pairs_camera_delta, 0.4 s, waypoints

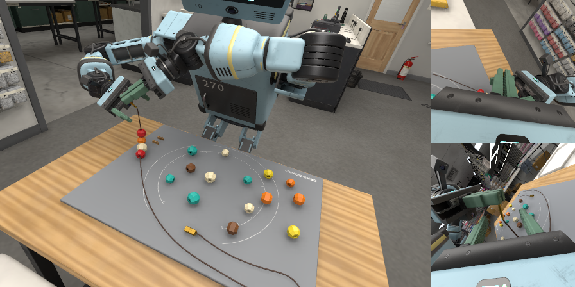R -225 -102 662, 75 44 -50, -58 80 -15, 68. L -236 -121 623, -82 57 6, -46 -72 52, 4. Base. Camera 475, 11 -82 -56

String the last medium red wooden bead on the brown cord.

R: position x=+1 y=+1 z=+0 rotation rx=-0.1 ry=-0.1 rz=-0.3 grip=-58 | L: position x=+0 y=+0 z=+0 rotation rx=-0.2 ry=+0.4 rz=-0.3 grip=-3 | base forward=+0 left=+0 turn_left=+0.0
